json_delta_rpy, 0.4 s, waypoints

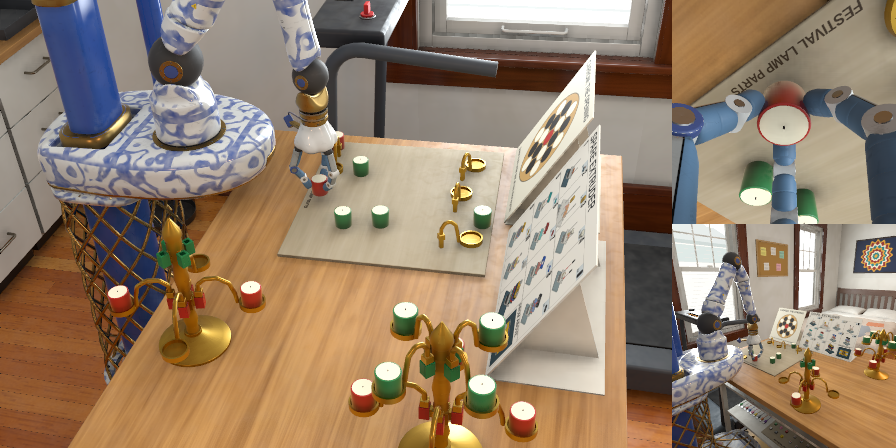R 339 22 56, 0 0 -100, 90 44 0, 31, tips 0 -24 147, 21 12 147, -20 12 147. Base. Camera 833 -1457 1050, -24 78 -58, 97 25 -6

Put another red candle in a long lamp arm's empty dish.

{"arm": {"position": {"x": 17.3, "y": -143.8, "z": 65.7}, "rotation": {"roll": -0.2, "pitch": -0.2, "yaw": 6.1}, "grip": 0.12, "thumb": {"thumb_x": 0.0, "thumb_y": 9.4, "thumb_z": -3.5}, "index": {"index_x": -12.1, "index_y": -6.3, "index_z": -5.2}, "middle": {"middle_x": 11.1, "middle_y": -6.5, "middle_z": -4.8}}, "base": {"forward": -0.1, "left": 0.0, "turn_left": 0.0}}
